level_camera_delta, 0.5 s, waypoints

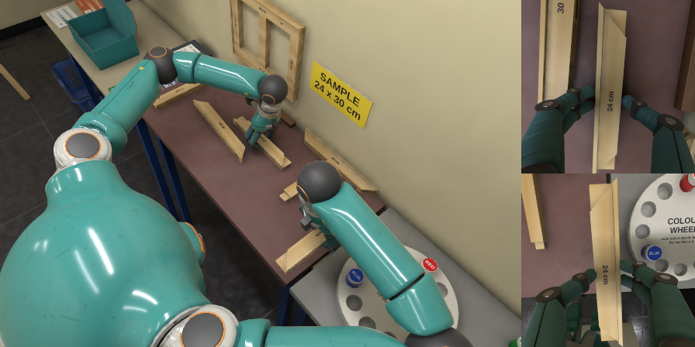R 138 732 375, 17 98 11, 62 -2 -79, 29, tips 0 -24 145, 12 22 146, -12 22 146. L 7 843 744, -12 98 18, 78 -2 63, 39, tips 0 28 145, 12 -26 147, -12 -28 146. Base. Camera 863, 0 81 59, 100 0 0

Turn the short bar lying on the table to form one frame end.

R500500500500500500485t500534484i500473489m500474489 L500501500500500500495t500499501i500503500m500506501
